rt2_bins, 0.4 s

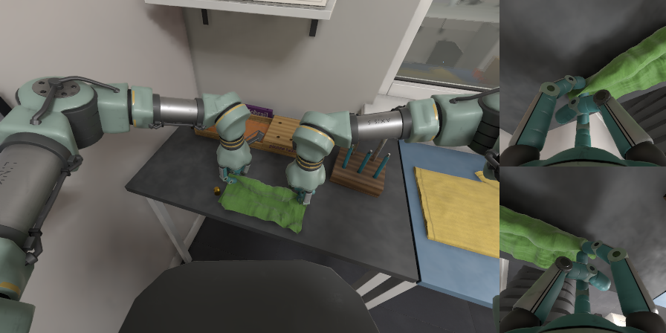R 467 -145 48, 7 -3 -100, -39 -92 0, 14, tips 0 28 100, 9 3 146, -6 2 145. L 534 32 51, 7 -3 -100, -38 -92 0, 14, tips 0 -28 101, 6 -1 145, -9 -5 147. Base. Head -1 47. Camera 106 -1 565, 68 -1 -74, -1 -100 0

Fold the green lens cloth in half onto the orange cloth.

0 133 127 118 127 126 129 255 128 128 130 128 128 128 128 128 128 133 127 118 128 126 129 255 128 128 128 128 128 128 128 128 128 128 128 128 128 128
